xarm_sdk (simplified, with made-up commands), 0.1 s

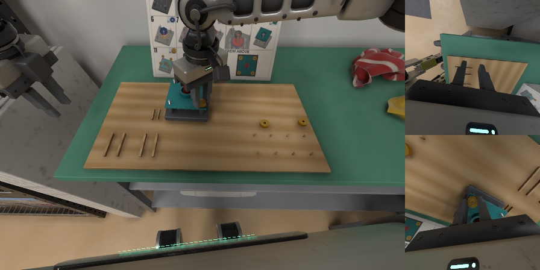R 429 -39 79, 0 0 -100, -53 85 0, 22. L 398 276 127, 0 0 -100, 97 -25 0, 28. Base. Head -6 56. Camera 110 -8 391, 56 -6 -83, -11 -99 0
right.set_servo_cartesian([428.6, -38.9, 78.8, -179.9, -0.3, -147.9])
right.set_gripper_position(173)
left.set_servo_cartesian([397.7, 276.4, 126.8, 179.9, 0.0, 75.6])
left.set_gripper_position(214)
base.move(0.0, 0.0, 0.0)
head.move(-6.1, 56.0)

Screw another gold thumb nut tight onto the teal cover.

right.set_servo_cartesian([429.8, -39.2, 78.9, -179.9, -0.3, -176.7])
right.set_gripper_position(2)
left.set_servo_cartesian([397.9, 276.4, 126.6, 179.9, 0.0, 75.6])
left.set_gripper_position(209)
